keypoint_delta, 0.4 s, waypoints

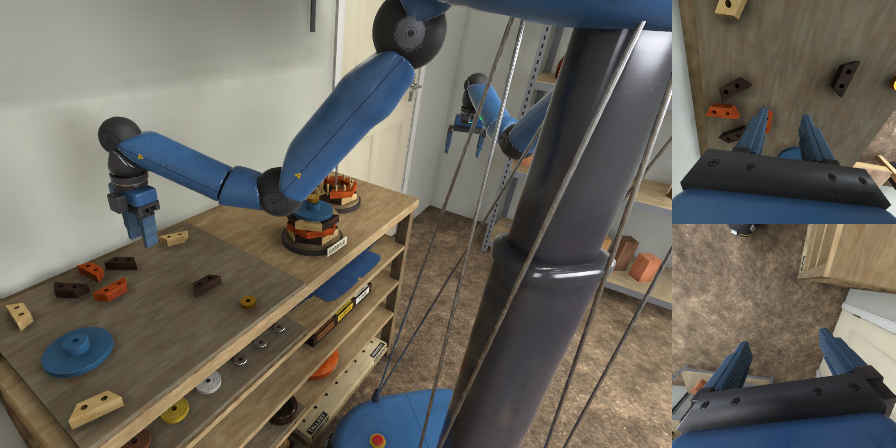R 467 437 1324, 0 100 0, -96 0 27, 94. L -400 472 735, 0 100 0, 84 0 -54, 45. Base. Camera 613, 3 49 87, 100 -5 0

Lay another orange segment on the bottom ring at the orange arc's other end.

R501501501 L501500501 B478563496
